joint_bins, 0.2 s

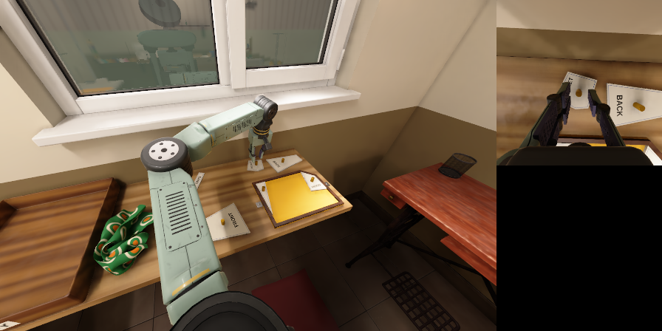R joints -19 102 89 80 89 88 111, 823 -211 58, 21 2 -98, 13 -99 0, 30. Torso joints 578. Base. Head -14 40. Camera 238 -21 517, 74 -19 -64, -25 -97 0

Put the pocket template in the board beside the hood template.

128 125 130 129 130 125 127 65 128 128 128 128 128 128
